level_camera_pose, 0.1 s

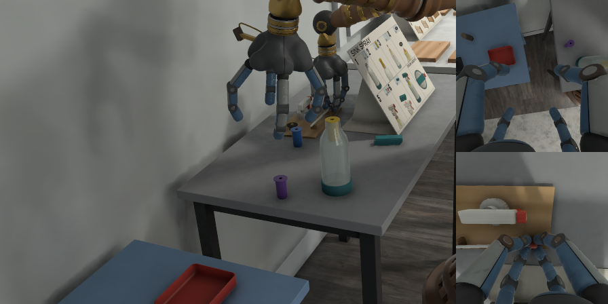R 253 777 2023, 0 100 0, 95 0 30, 15, tips 0 -16 180, 18 0 180, 0 19 180, -16 0 180. L 35 473 1217, -18 98 11, -4 -12 99, 128, tips 0 74 179, 74 0 179, 0 -74 179, -73 0 179. Base. Camera 809, -5 41 91, 99 13 0
R563694756500600500595500530015t500500500i500500500m500500500r500500500 L509618554482598511496488599128t500500500i500500500m500500500r500500500 B500500500

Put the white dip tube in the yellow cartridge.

R563694756500600500595500530000t500504497i493500496m500493496r507500495 Lt500499500i501500500m500499500r499500500
